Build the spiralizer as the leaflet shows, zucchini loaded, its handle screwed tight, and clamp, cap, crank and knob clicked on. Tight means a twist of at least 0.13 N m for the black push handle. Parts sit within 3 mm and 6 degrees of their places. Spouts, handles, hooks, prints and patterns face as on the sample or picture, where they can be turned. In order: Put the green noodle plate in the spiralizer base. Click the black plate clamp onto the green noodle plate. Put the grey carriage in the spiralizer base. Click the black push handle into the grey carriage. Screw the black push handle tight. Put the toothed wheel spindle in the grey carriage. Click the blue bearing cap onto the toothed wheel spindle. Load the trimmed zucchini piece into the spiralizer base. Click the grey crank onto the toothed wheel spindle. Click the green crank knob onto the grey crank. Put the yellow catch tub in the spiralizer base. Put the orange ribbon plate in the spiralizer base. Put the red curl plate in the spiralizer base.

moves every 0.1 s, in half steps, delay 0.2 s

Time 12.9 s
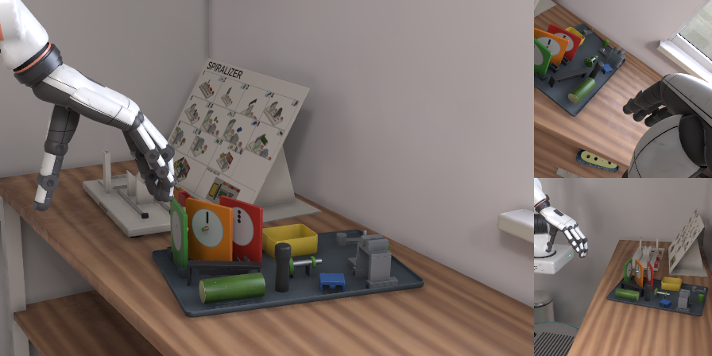C517 R444595540500600499590500543136t521485675i530648677m506649678r482650673l460647646e339503584

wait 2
Ri501500500m501500500r500485502l500497502
Ri503500500m502500500r501441491l502469509
Rm503500500r502417458l509424494
Ri502501500r503433425l510416454
Rr502472437l506449436
Rr501496469l501488453
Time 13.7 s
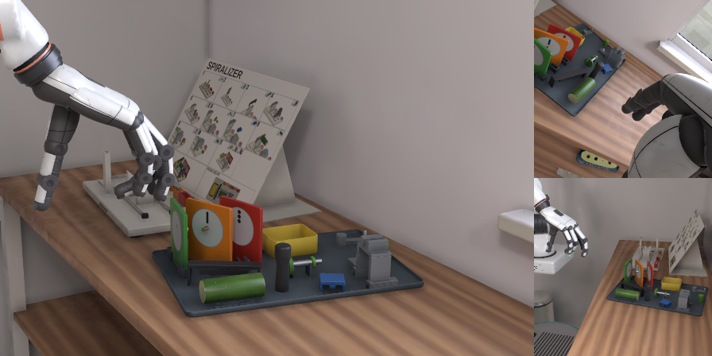C517 R443595540500600499590500543136t521485675i533649677m509649678r484561627l468567635e339503584

Rr501500493l500502480
Ri501499500r500500497l501502492
R501500506t500506502i501494501m500494500r500500498
R503502516t500511501i500490500m500488500
R504504524502502500500t500511501i500494499m500488500
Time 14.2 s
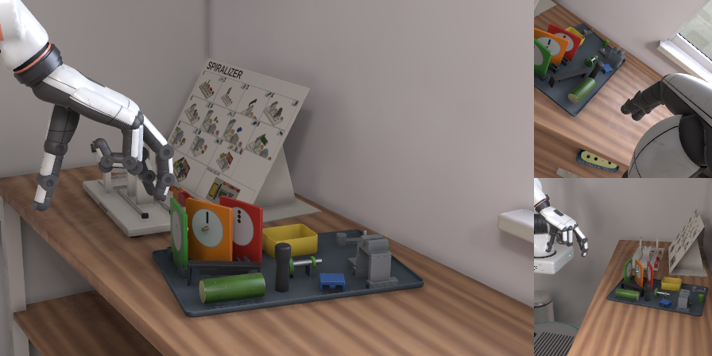C517 R444595541500600499590500543136t521485676i534641679m509647678r486557594l470556585e339503584

R507504529t500511500i500496498m500488500
R508504533502500500500t500511500i500493499m500488500
R508504537504502501500t500511500i500489500m500488500
R509506539t500511500i500489500m500488500
R509508541502502500500t500511500i500489500m500488500
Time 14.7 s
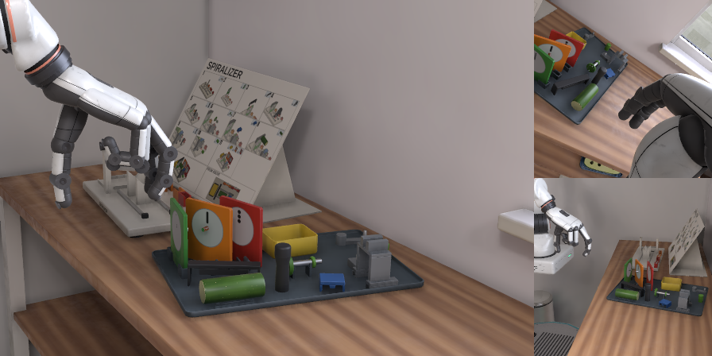C517 R446596549499600502591500542101t522505677i533628678m509626678r486557594l470556585e337503585

R509508543504502499500t500510500i500489500m500488500
R509506543t500509500i500489500m500488500
R511506541504502499500t500510500i500488500m500488500
R511508541504502499500t500509500i500488500m500488500
R509508541504502499500t500510500i500488500m500488500
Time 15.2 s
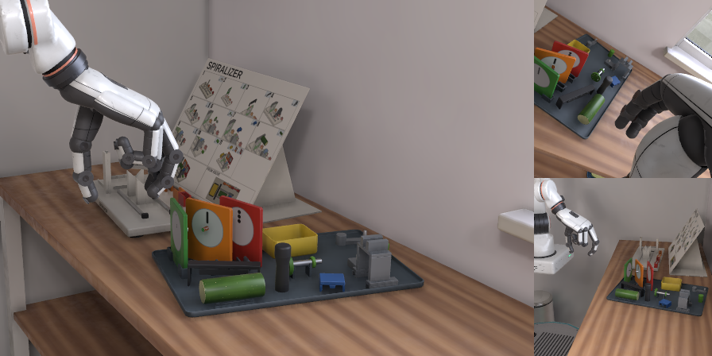C517 R449598559499600504592499540069t522520677i533612678m509608678r486557594l470556585e336503586

R509508543504502499500t500510500i500487500m500488500
R509508543504502499500t500510500i500487500m500490500
R509508541t500511500i500494500
R509508541504502499500t500511500i500495500
R509508541t500509497i500494498m500494498r500500498l500500499
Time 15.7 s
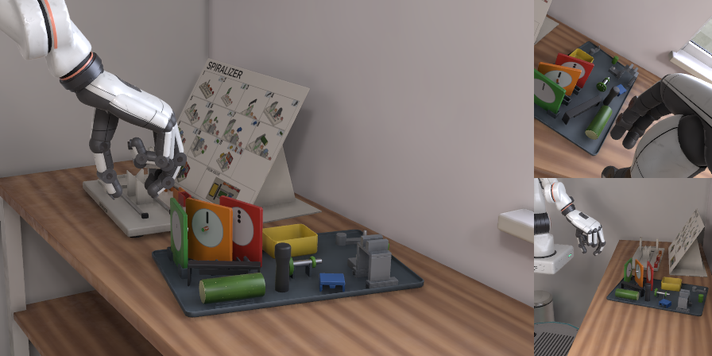C517 R452601572499600507592499538031t522537677i533590678m509589678r486557594l470556585e335503587

R509508539504502499500t500501500i500498500m500499500r500501500l500499500
R509508541504502501500t500503499i500498499m500499499l501500500
R509510541504502501500t501513497i499494498m500495498r500501497l501501497
R509510541504502499500t500500501i500501500m500502500r500500501l501500500
R509510539t500501500i500500501m500500501r500499500l500499500
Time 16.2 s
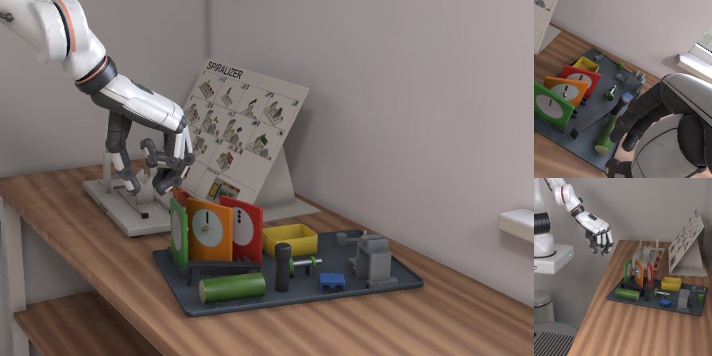C517 R455604584498599510593498537015t522549675i533584677m509585676r486558593l470556584e336503586

R509510539504502499500t499493502i501505502m500504502r500500502l500500502
R509510541r500500501l500500501
R509510541504502499500i500502500
R509510541504502499500
R509510539504502499500
